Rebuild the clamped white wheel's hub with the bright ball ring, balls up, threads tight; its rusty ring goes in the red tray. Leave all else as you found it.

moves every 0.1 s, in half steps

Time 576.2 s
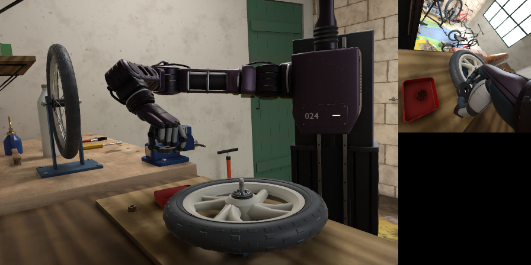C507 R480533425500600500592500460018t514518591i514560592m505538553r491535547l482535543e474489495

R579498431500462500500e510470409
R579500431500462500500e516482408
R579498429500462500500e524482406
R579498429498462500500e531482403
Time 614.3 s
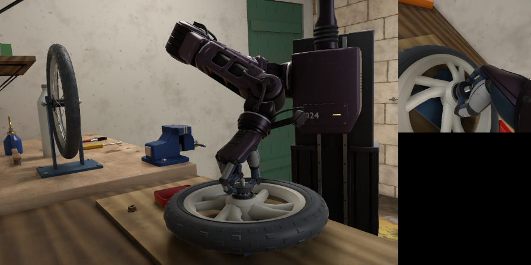C507 R515548392501600500420501440019t513518590i514560591m505538553r491536547l482535543e493471450

R504498501500614502500e607446419
R502498502500616502500e599470431
R502498502500614502500e587490441
R504498501500588502500e562500460
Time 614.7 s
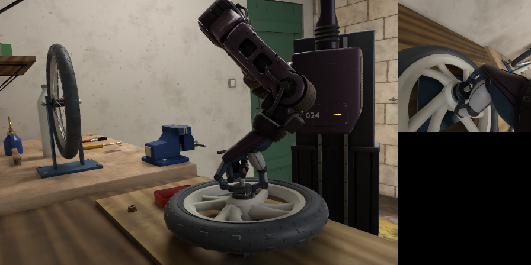C507 R515548392500600499404500527019t513518591i514560591m505538553r491536547l482535543e513463436

R504498499500544502500
hold
Rt501505498i501494498
Rt501502499i501496499
Rt500501500i500498500
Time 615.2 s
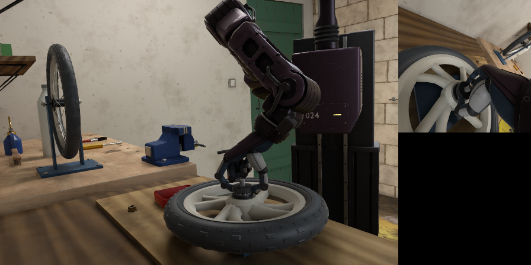C507 R515548392500600500407500537019t513518591i514560592m505538553r491536547l482535543e517464434

R502498502500498500500t499500500i500499500
R500500500500476500500t500498500i500501500
R500500500500436500500t500496499i500503499
R500500502500408500500e462480535
